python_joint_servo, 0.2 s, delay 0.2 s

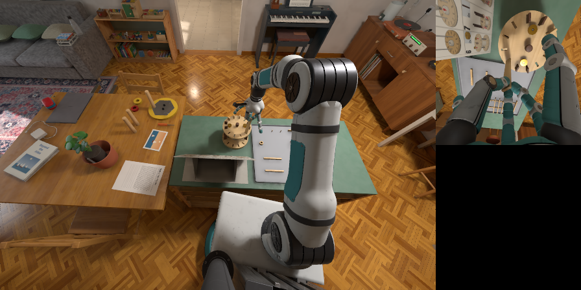R joints -14 39 92 0 49 48, 630 143 297, 0 0 -100, 83 -56 0, 3, tips 0 -9 146, 89 -29 145, 6 8 146, -6 8 147, -99 -32 140. Torso joints 864. Base. Camera 10 202 995, 50 10 -86, 20 -98 0
arm.servo_j([-0.241, 0.676, 1.601, 0.006, 0.860, 0.832])
arm.gripper.move(0.003)
arm.move_thumb(0.000, -0.009, 0.146)
arm.move_index(0.089, -0.029, 0.145)
arm.move_middle(0.006, 0.008, 0.146)
arm.move_ring(-0.006, 0.008, 0.147)
arm.move_little(-0.099, -0.032, 0.140)
torso.move(0.864)
base.move(0.000, 0.000, 0.000)

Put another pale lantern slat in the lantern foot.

arm.servo_j([-0.253, 0.702, 1.584, -0.018, 0.862, 0.859])
arm.gripper.move(0.000)
arm.move_thumb(0.000, 0.004, 0.139)
arm.move_index(0.090, -0.029, 0.145)
arm.move_middle(0.001, -0.001, 0.140)
arm.move_ring(0.000, -0.003, 0.139)
arm.move_little(-0.100, -0.032, 0.140)
